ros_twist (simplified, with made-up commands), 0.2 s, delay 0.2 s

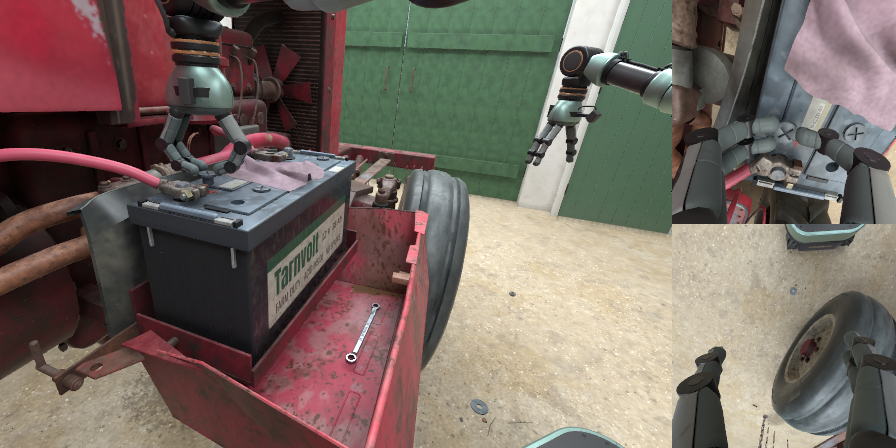R 544 -237 843, 0 0 -100, 0 100 0, 126, tips 0 -75 146, 12 74 147, -12 74 147. L 471 644 865, 0 0 -100, -50 -87 0, 17, tips 0 20 130, 12 -13 131, -12 -15 131. Camera -60 674 1010, 83 -39 -40, -40 -92 6

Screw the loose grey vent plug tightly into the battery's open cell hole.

right_twist: {linear: {x: 0.000, y: 0.000, z: 0.000}, angular: {x: 0.00, y: 0.00, z: 0.00}}
right_gripper: {position: 0.126}
right_thumb: {thumb_x: 0.000, thumb_y: 0.000, thumb_z: 0.000}
right_index: {index_x: 0.000, index_y: 0.000, index_z: 0.000}
right_middle: {middle_x: 0.000, middle_y: 0.000, middle_z: 0.000}
left_twist: {linear: {x: -0.042, y: -0.015, z: 0.029}, angular: {x: 0.00, y: 0.01, z: 0.86}}
left_gripper: {position: 0.002}
left_thumb: {thumb_x: 0.000, thumb_y: -0.005, thumb_z: -0.005}
left_index: {index_x: 0.000, index_y: 0.000, index_z: 0.000}
left_middle: {middle_x: 0.000, middle_y: 0.005, middle_z: -0.002}
